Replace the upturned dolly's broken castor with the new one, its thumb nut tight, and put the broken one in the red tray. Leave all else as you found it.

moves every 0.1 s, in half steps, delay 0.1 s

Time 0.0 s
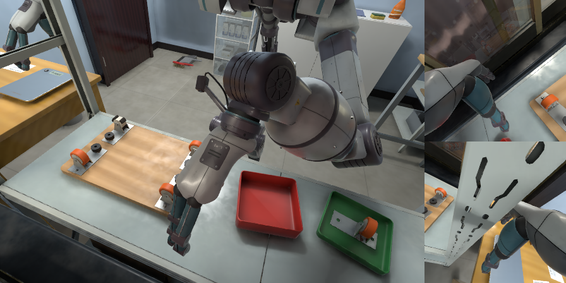C543 R364587428500600500450499414119t521486652i530630654m506630655e395547564 L498599303500600501550499586119t522514652i530370654m506370654e603605358

hold
B496503495
B486510483
B473519469
B464526458
B460529454
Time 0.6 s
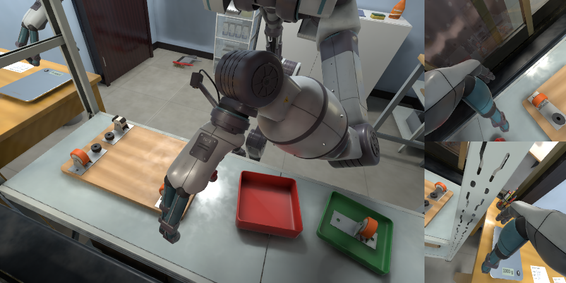C543 R368588448500600500443500418119t521486652i530630654m506630655e411547581 L493599313501600501557499582119t522514652i530370654m506370654e601605360

B464527458
B474519470
B488509486
hold
hold
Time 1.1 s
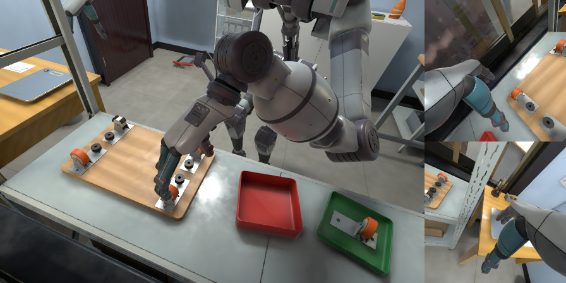C543 R378587471499600499436499423119t521486652i530630654m506630655e431547600 L490598325500600500564500577119t522514652i530370654m506370654e602605362

hold
hold
hold
hold
hold
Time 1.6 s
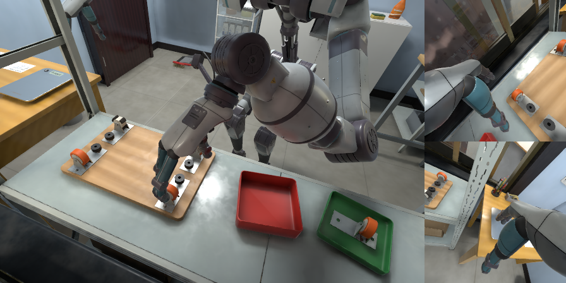C543 R377587471500600500436499423119t521486652i530630654m506630655e431547599 L489599325500600501564499577119t522514652i530370654m506370654e601605362

hold
hold
R500500500e500498500 L500500500e503496504
L500502500e504492505
R500502500e502492501 Le508490507
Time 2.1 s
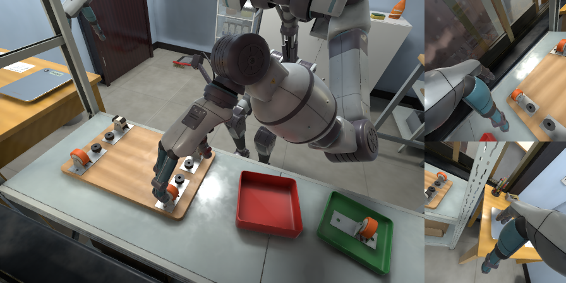C543 R377587471500600500436499423119t521486652i530630654m506630655e431547599 L489599325500600501564499577119t522514652i530370654m506370654e602604363

Re502492501 Le508490507
Re502490501 Le509484509
Re503488499 Le510482510
Re504486500 Le511478513
Re504484500 Le513478514
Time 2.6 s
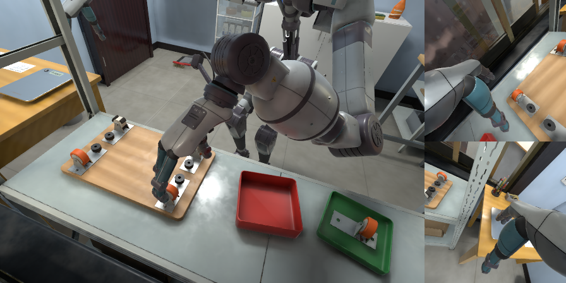C543 R377587471500600500436500423119t521486652i530630654m506630655e432544599 L489599325500600501564499577119t522514652i530370654m506370654e604600365

Re504482500 L500502500e513476514
Re504484500 Le513476514
Re504484500 L500502500e513474514
R499502502e504482500 Le513472514
Re504482500 Le513472514
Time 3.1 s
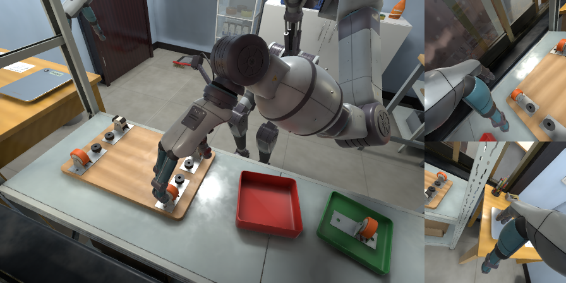C543 R377587471500600500436500423119t521486652i530630654m506630655e433539599 L489599325500600501564499577119t522514652i530370654m506370654e607593369

Re505484498 Le512472516
Re505484498 Le512470516
Re505484498 Le510468515
Re506484497 Le510468515
R500500500e506484497 L500500500e510466515
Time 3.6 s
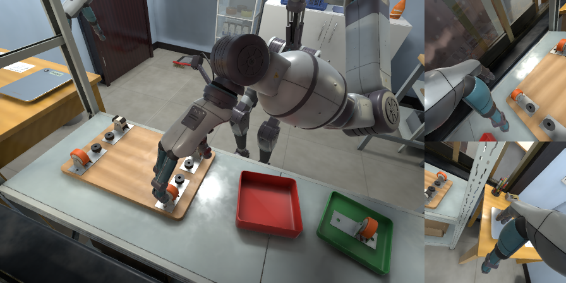C543 R377588471500600500436500423119t521486652i530630654m506630655e434535599 L489599325501600501564499577119t522514652i530370654m506370654e610585372

Re508484498 Le510464515
R500500500e508486498 Le507466516
Re508486498 L500500500e507470513
R500498500e505490498 Le506476510
Re505492498 L500498500e504482509
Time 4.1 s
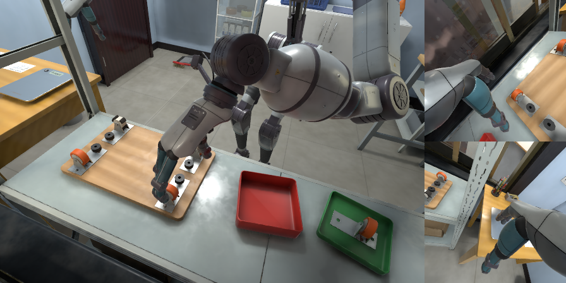C543 R377587471500600500436500423119t521486652i530630654m506630655e436532598 L489599325501600501564499577119t522514652i530370654m506370654e612577376

Le503486506
R498496499
L500498500
hold
hold
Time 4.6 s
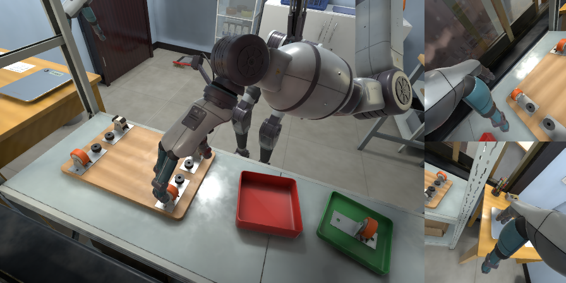C543 R377587471500600500436500423119t521486652i530630654m506630655e437531598 L489599325500600501564499577119t522514652i530370654m506370654e612575377

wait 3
Li501500500
Li502500500m501500500
Li503500500m502500500
Lm503500500
hold
hold
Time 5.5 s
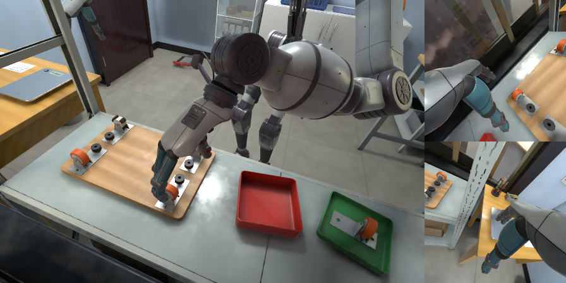C543 R377587471500600500436500423119t521486652i530630654m506630655e437531598 L489599325500600501564499577119t522514652i533371654m508370654e612575377

Li501500500
hold
hold
Ri501500500
Ri502500500m501500500
Ri503500500m502500500
Rm503500500
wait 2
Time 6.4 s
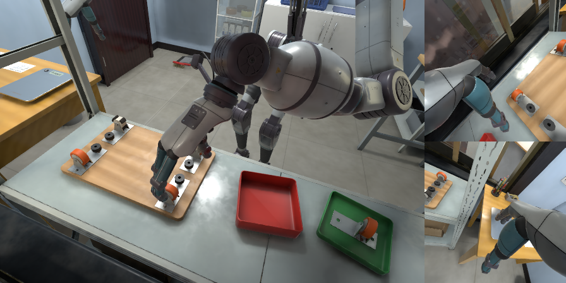C543 R377587471500600500436500423119t521486652i533629654m508630655e437531598 L489599325500600501564499577119t522514652i534371654m509370654e612575377

hold
Ri501500500
R504500500t500502501i501497501m500498500
R516500495500502500500t500501500m500499500
R536502488500506500500t500511503i500492502m500494501 L499500502t500498501i500503501m500502500
R563504478500510500500t500502501i500498500m500498500 L497502505t500499500m500501500
R587506471500512500500t500504501i500496500m500496500 L495502513500502500500t500489503i500508502m500506501
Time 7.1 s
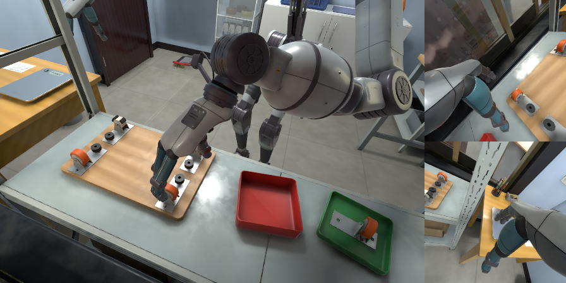C543 R382587469500600500434500425113t521492654i534624655m509627655e437532598 L489599325500600501564499577119t522513652i534372654m509371654e612575377

R602508465500512500500t500502499i500498499m500496499 L492504523500504500500t500498501i500502500m500502500
R606510463500514500500t500505500i500496500m500494500 L489506533500504500500t500496501i500504500m500504500
R602512456501516498500t500508500i500496500m500495500 L486508538500504500500t500498499i500502499m500504499
R595514450501518498500t500508500i500495500m500495500 L485508540500504500500t500495500i500504500m500506500
R580520435501522498500m500495500 L485510540500506500500t500492500i500504500m500505500
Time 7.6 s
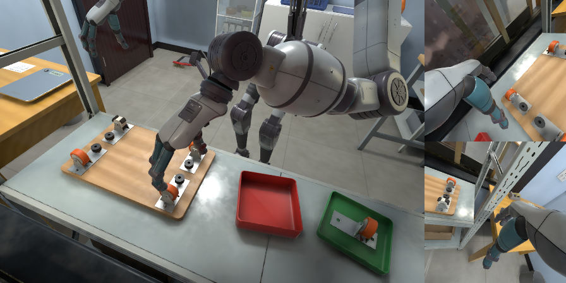C543 R408590459500600499425500434099t521500655i534618655m509620655e439548591 L486600333500600500566500575109t522507653i534379655m509377654e611577379

R568524419502526501500t500489498i500496500m500494500 L485510540500506500500t500492500i500505500m500505500
R561526408502530501500i500496500m500495500 L485510540500504500500m500505500
R556528403502532501500i500494500m500494500e523594361 L483508539500504500500t499511498i500504500m500506500
R555530402500532500500m500495500 L485508540500506500500i500504500m500505500
R550528402500532500500i500495500m500494500 L485506540i500506500m500506500
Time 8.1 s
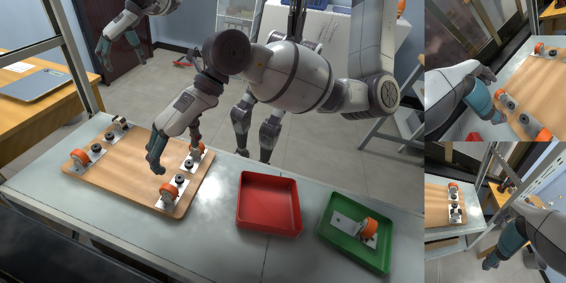C543 R425596437500600499411500455100t521490653i534610655m509611654e445573559 L482602343500600500569500572099t521505653i534386655m509386654e609579382

R537532401503532499500i500495500m500495500 L486512541502504501500i500504500m500505500
R515528399502534501500i500494500m500494500 L485506540502506501500i500505500m500506500
R492526395502536501500m500495500e525524361 L485506540500506500500i500504500m500505500
R475524394502538501500i500494500m500494500e523510364 L484508541500504500500i500506500m500506500
R465522395502538501500i500495500m500495500e525500365 L482508540500504500500m500505500
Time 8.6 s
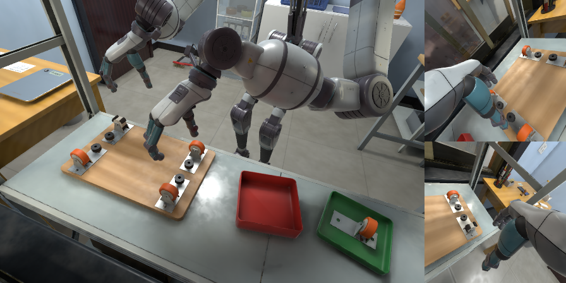C543 R430603411501600500401501485092t521490653i534603655m509603654e453584522 L478605354500600500573500569096t521510653i533393655m509394654e607583385

R465526398502536501500i500494500m500494500e530494372 L483508539500506500500i500506500m500506500
R469534405499532502500i500495500m500495500e530490384 L485510540500506500500m500505500
R473538414499526502500i500494500m500494500 L486512538500506500500i500506500m500505500
R481536436499518502500i500495500m500495500 L487518536i500505500m500505500
R488526459499510502500i500495500m500495500 L488522534500504500500i500505500m501505500
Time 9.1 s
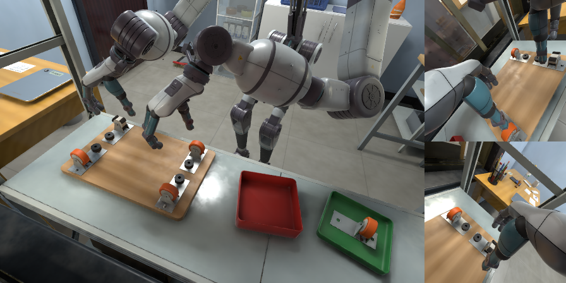C543 R422610386501600500401501514083t521490653i534594655m509594655e460581494 L474607364500600500576500565088t521510653i533402655m509402655e604585388

R494516483i500495500m500495500 L488522534500506500500i500505500m501505500e498508508
Rt500509502i500497499m500497499 L490520531t501485503i500506499m500505499e498506508
Rt500522503i499492498m500492497 L492514523t501497500i500501500m500501500
Rt500502500i500498500m500499500 L494512515502502501500t500496500i500501500
Rt500498498m500500501 L496506507t500499498i500499500
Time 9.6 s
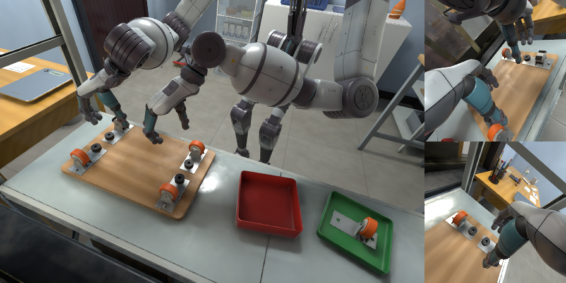C543 R421613383500600500401500516061t521504655i533585653m509585653e461581492 L471612371500600500578500563074t522503654i533408654m509408654e603587391

Rt500496498 Lt500493499
Rt500505499 Lt500491500
Rt500509500 Lt500490500
Rt500510500 Lt500489500
Rt500511500e476480505 Lt500488500
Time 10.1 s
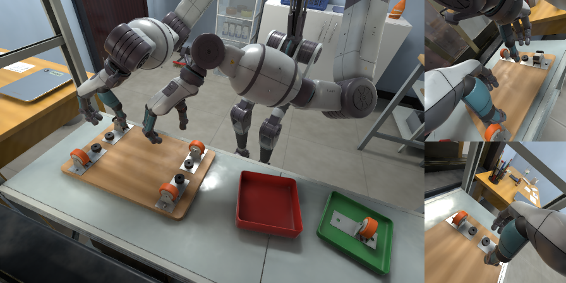C543 R421613383500600500401500516061t522505653i534587654m509587654e461581492 L471613372500600500578500563064t522492653i533408654m509407654e603587391

R501498498t500511500e451460509 Lt500488500
Rt500512500e441448511 Lt500497500m500501500
R500500500500500500500t500511500e442446509 Lt501481498i499510499m499509498
Rt500512500e446442506 Lt500499500i500500501m499500500
R501498498t500506500e448440503 Lt499498500i500498500m500498500
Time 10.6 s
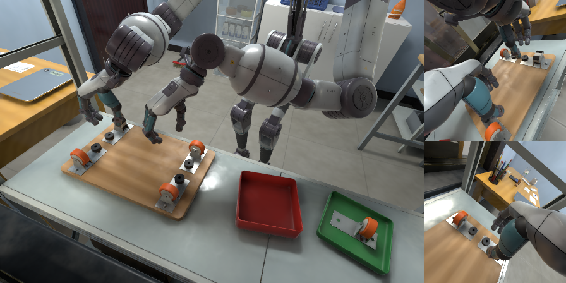C543 R421613383499600500401499516044t522522653i534587654m509587654e448569494 L471613372500600500578500563041t522474653i533412654m509412653e603587391

Rt500505500e452438500
Rt501515497i499493499m500493498e454436500
R500498500t500501500i500501500m501500500e458434497
R501498498t499498500i500502500e462432495
Rm500504501e465432492
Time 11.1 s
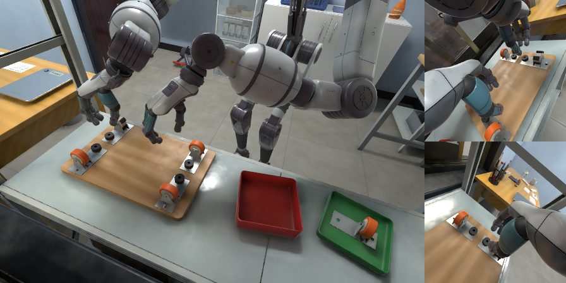C543 R421613383499600500401499517031t522533653i533585654m509585654e437552494 L471613372500600500578500563048t521477653i533408654m509408654e603588391

Re469430490
R501498498501498498500e473430487
R500498500e476430486
R503500499e479428484
Re485430482
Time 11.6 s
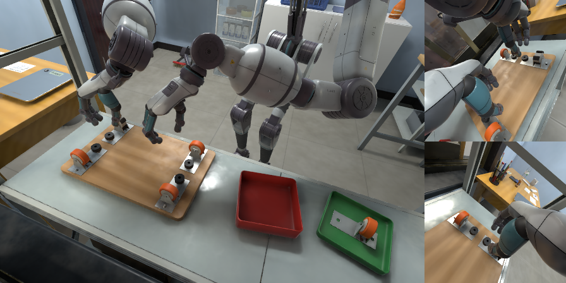C543 R421613383499600500401499516038t521529653i533587654m509587654e430534490 L471613372500600500578500563049t521477653i533408654m509408654e603588391

Re489426478
Re491426475
R501498498e494426474
R502500501e500428472
Re502438476
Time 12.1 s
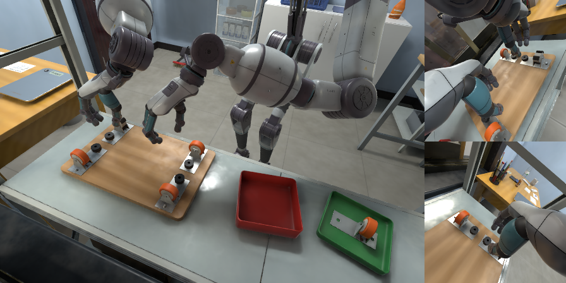C543 R421613383500600500401500516038t521529653i533587654m509587654e428516483 L471613372500600500578500563049t521477653i533408654m509408654e603587391

hold
hold
hold
hold
hold
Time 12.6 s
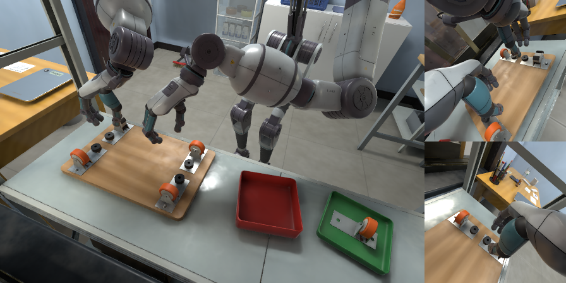C543 R421613383500600500401500516038t521529653i533587654m509587654e429512482 L471613372500600500578500563049t521477653i533408654m509408654e603587391

R500504500500508500500 L500514500
R498510499500516500500 L500530500
R498520499500526500500 L500550500
R497524501500532500500e520522472 L500560500
R497526501500536500500e522524469 L500564500
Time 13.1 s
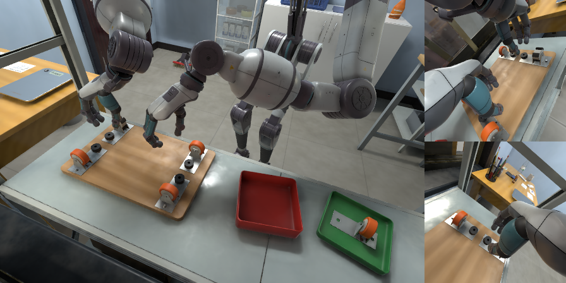C543 R421615383500600500405500530038t521529653i533587654m509587654e431516478 L471620372500600500578500563049t521477653i533408654m509408654e604590393

R496522500502536501500e524526470 L500556500
R497526501503536499500e525530472 L500546500
R496526503502538501500e526530471 L500532500
R496524500502538501500e527528472 L500522500
R497526501500536500500e526530473 L502522501t500499500
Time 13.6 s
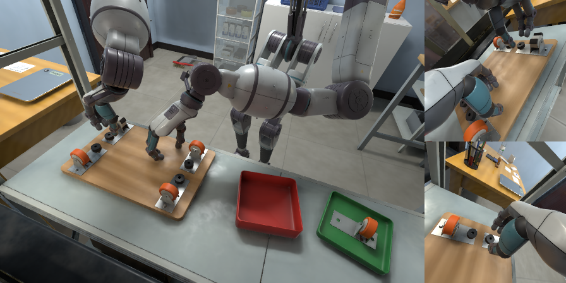C543 R420622383500600500420500560038t521529653i533587654m509587654e438523471 L471631372500600500578500563049t521477653i533408654m509408654e605592396

R497526498500530500500
R496528500502522501500 L501522498
R498524499502512501500 Lt501493500i500502500m500503500
R497516496500506500500 Lt502487499i500505500m500505499
Lt502483497i500507499m500507498
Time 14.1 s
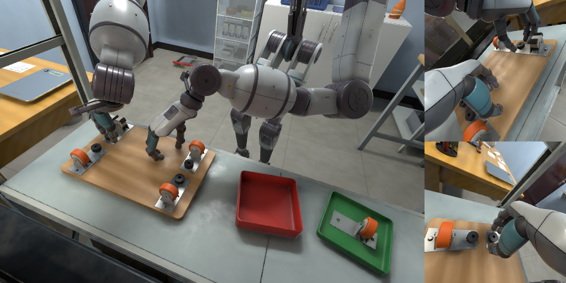C543 R419627384500600500434500575038t521529653i533587654m509587654e442529467 L471631372500600501578499562048t521477653i533408654m509409654e605592396

Lt502485498m500504499
Lt501490499i500503500m500500501
R497502498 Lt500499500i500499500m500497501
Lt500502501i500498501m500497501
Lt500503501i500497501m500497501
R497502496 Lt500504501i500496501m500497501
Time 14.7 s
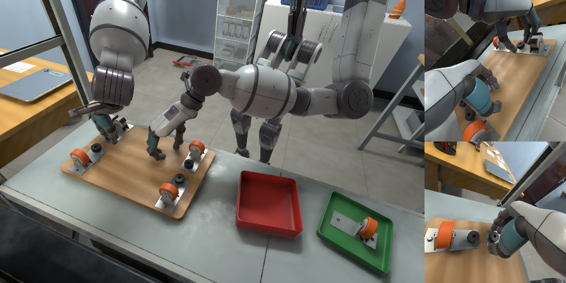C543 R419628384500600500434500575038t521529653i533587654m509587654e442529467 L471631372500600501578499562035t521468652i533414654m509412654e605592396

R496504495 Lt500505501
Lm500497501
Lt500505501
hold
Lt500506501
Rt500502500i500497500m500498500 Li500496501
R498502495t501509498i500496499m500496499
Rt500501500i501500500m500499500
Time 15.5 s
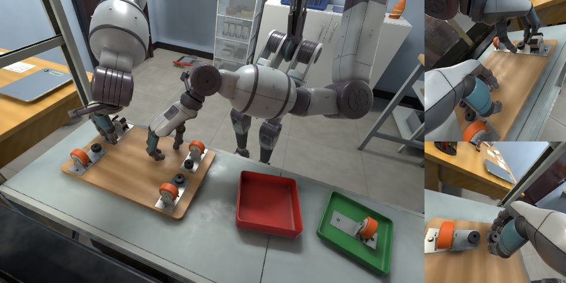C543 R419628383500600500434500575036t521530653i533586654m509586654e443529466 L471631371500600501578500562038t521470652i533412654m509411654e605592396

R500502496t500502501i500498501m500498501
Rt499503501i500495501m500495501
R499502497500498500500t500508500i500491500m500496500
R498502499t500504500i500494500m500494500 Lm500497500
Rt500504500i500499500m500495500
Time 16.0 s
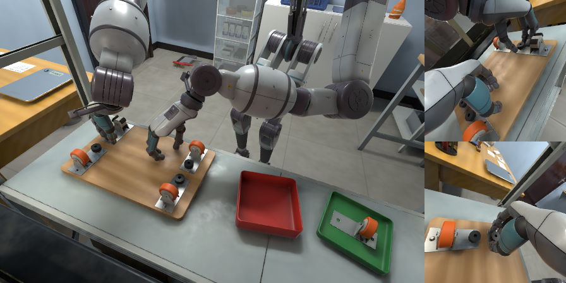C543 R419628383500600500433500575023t521537653i534580655m509581654e443529466 L471631371499600501578500562038t521470652i533412654m509411654e605592396

Rt501511497i499493498m500495498
R499504497500498500500t503528490i498485495m499489494
R499504497500490500500t504533487i497483494m499487493
R498502499500476500500t503525491i498486496m499490496
R497500498500456500500t503525491i497485495m500489496e472476526
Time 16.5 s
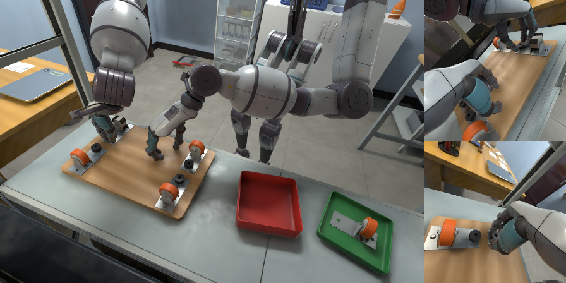C543 R419628383500600500430500571016t522540652i534578655m508577653e441528467 L471631371499600501578500562039t521470652i533412654m509409654e605592396

R497500498500436500500t502528489i497483494m500488495
R495500497498414499500t501530488i497482494m500487495e450458557
R493500496498398499500t499532487i497481493m500488495 L502522501
R494500494498388499500t497530488m500490496e443450585
R496500495498384499500t496529489i498483494m500491496e448452585
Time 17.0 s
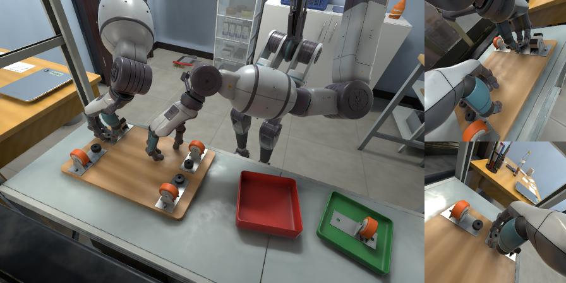C543 R419629383499600501400499509015t525540653i534577655m508575653e430519482 L471631371499600501578500562039t521469652i533411654m509408654e605592396

R497500496497400498500t498526490i498486495m501491496
R497500496497434498500t500523492i498488496m501492496
R496500495497466498500t501520493i498490497m501492497e486486529
R497500494498486499500t501519494i498491497m500493497
Rt501518494
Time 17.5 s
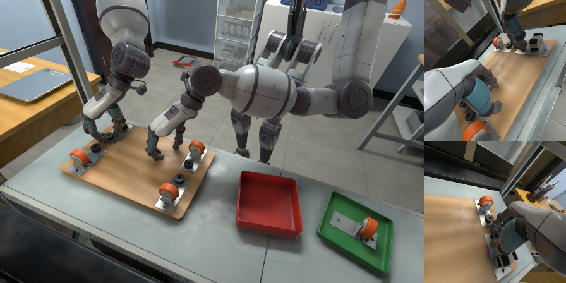C543 R419629383499600500414500449016t520539653i534576654m509577654e424513493 L471631371499600501578500562039t521469652i533412654m509408654e605592396

Rt502519494
Rt502521493i498490497m500491497
R498498495t501511497i499495498m500496498
R498494495t499500500i500501500m500500501
R497492494t500499500m500501500
hold
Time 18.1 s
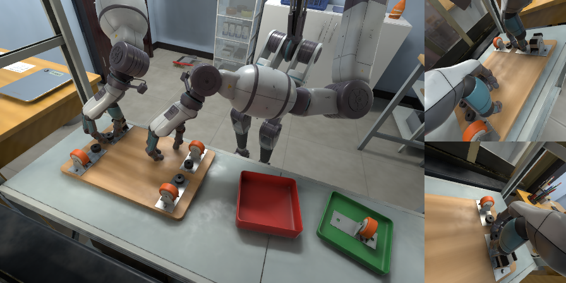C543 R419628383499600500415500448020t520537653i534577654m509578655e424512493 L471631371499600501578500562039t521470652i533412654m509408654e605592396

R497498496498502499500t500500499i500501500m500501499
hold
R499502497501526498500t501497500i500505500m500505500
R499502497503570499500t502492500i500509500m500509500e524522449
R498504499502586501500t502489500i499510500m500509500
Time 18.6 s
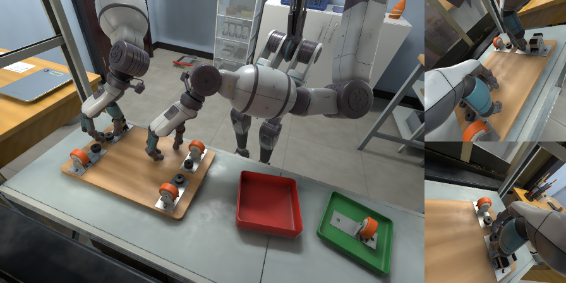C543 R419627383501600499405500469030t520533653i534582654m509584654e425514489 L471631371499600500578500563039t521470652i533412654m509408654e605592396

R497506501502568501500t501493500e529524445
R490504501502548501500t500498500
R487502502502542501500
R493504501503532499500
R497504498
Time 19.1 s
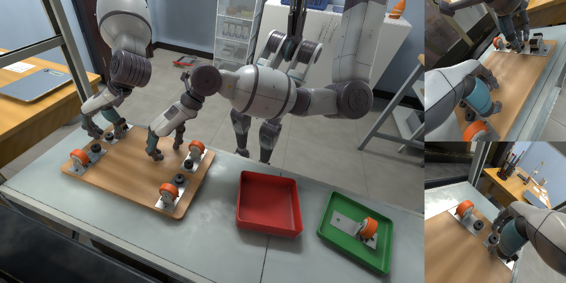C543 R417627383501600499401501515042t521527653i533589654m509589654e431520481 L471631371499600501578500562039t521470652i533412654m509408654e605592396

hold
R498502499502500501500
hold
hold
R485504519
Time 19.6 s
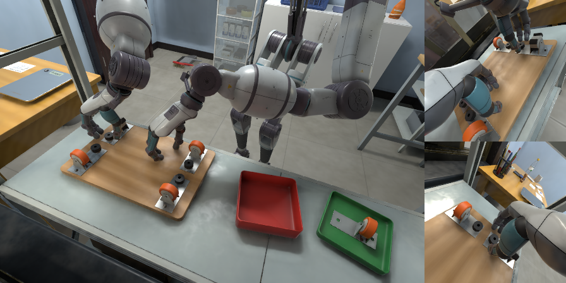C543 R417627383500600500401500516042t521527653i533589654m509589654e431520480 L471631371499600501578500562039t521470652i533412654m509408654e605592396

R472502534e482490529
R456502533
R448502515t500504500
R451504489t501507500m500500501
R463502468t504508500
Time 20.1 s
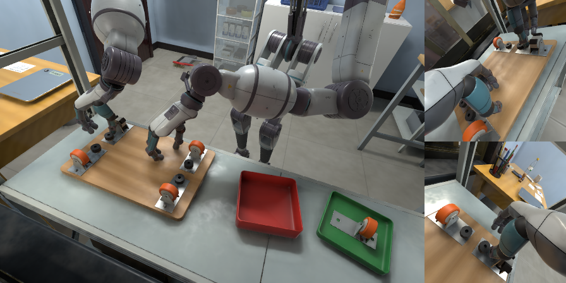C543 R408627389500600500401500516045t516524653i533589654m509589654e428519485 L471631371499600500578500562039t521469652i533411654m509408654e605592396

R485502453t507506500
R510504449t508502501e525506455
R533506461t507498501e520502463
R545504481t504495501
R543504508t501493501
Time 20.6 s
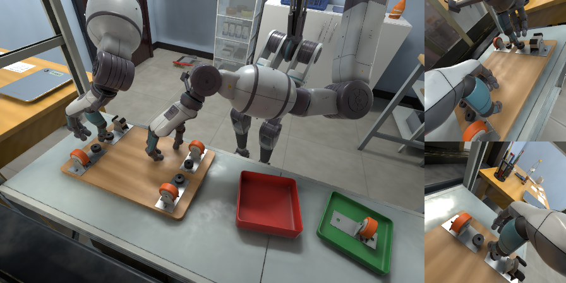C543 R411627380500600500401500516036t526533653i533589654m509589655e432520478 L471631371499600501578500562039t521470652i533412654m509408654e605592396

R533500528t498493501
R512502541t495494500
R489504544t493496500e479488537
R465504533t492500499
R452502517t494505499
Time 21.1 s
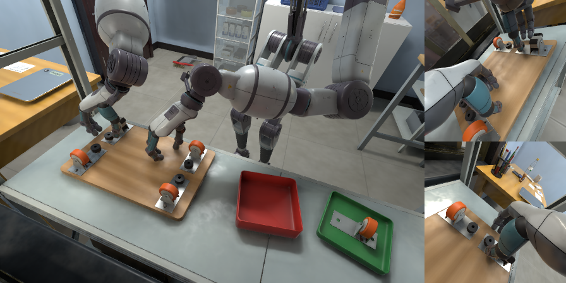C543 R413627388500600500401500516050t522518654i533589654m509589655e429518484 L471631371499600501578500562039t521469652i533412654m509408654e605592396

R450504491t497508499
R460502469t501510499
R482502454t505509500
R508502449t509506501e524504456
R533504461t509500501e520502463
